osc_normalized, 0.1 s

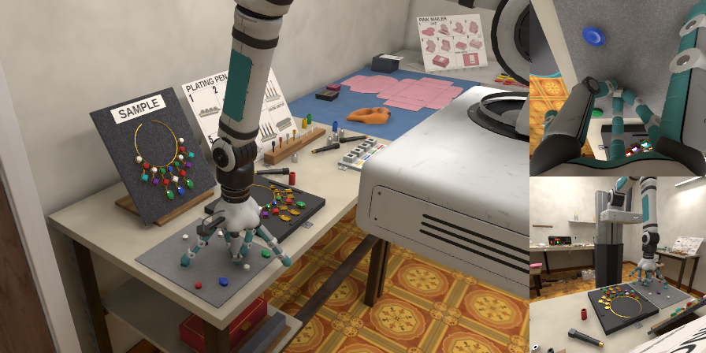R 542 -7 760, 0 0 -100, 62 -78 0, 14, tips 0 -14 147, 110 -35 132, 9 12 147, -9 13 147, -107 -35 134. Base. Camera -3 551 1371, 57 -68 -47, -77 -64 0

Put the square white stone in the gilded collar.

[0.002, -0.020, 0.046, -0.002, 0.000, 0.034, 1.00, 0.000, 0.000, 0.000, 0.000, 0.000, 0.000, 0.000, 0.000, 0.000, 0.000, 0.000, 0.000, 0.006, 0.002, 0.004, 0.000, 0.000, 0.000]
